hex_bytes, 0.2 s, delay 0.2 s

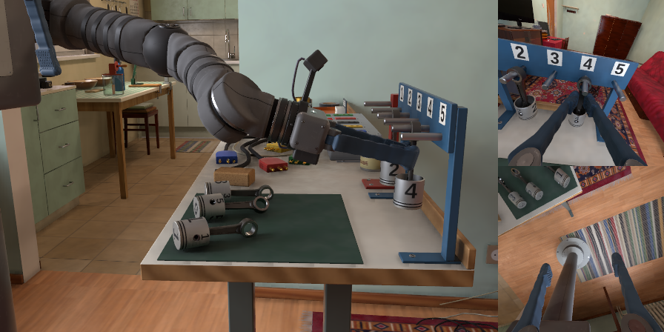R -325 40 727, 0 100 0, -34 0 -94, 124. L 215 162 701, 96 27 -7, -8 0 -100, 10. Camera 1165, 0 24 97, 100 2 0

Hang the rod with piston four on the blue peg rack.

8008008008008008000008038017FE7FD8147FCD3F
